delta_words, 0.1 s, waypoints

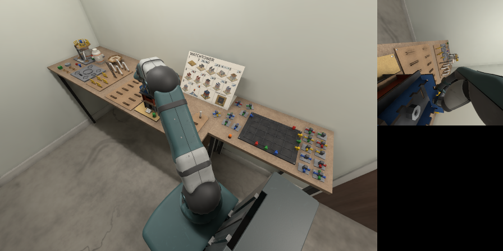R -273 549 826, 25 81 53, -88 -4 47, 0, tips 15 39 123, 24 53 125, 6 53 125. Base. Head -45 50. Camera 732, 0 77 64, 100 0 0

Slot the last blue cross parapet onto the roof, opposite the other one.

R right 1 up 1t501513495i498494497m500493496 B500500500
